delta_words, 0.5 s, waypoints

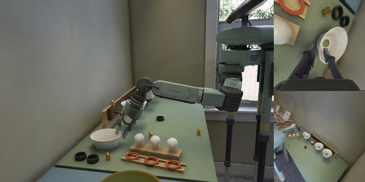R -88 385 909, -48 88 -2, -88 -48 -3, 26. Base. Camera 454, -1 21 98, 100 5 0

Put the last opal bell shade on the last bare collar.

R left 7 down 15 near 1 tipaway 0 B500500500
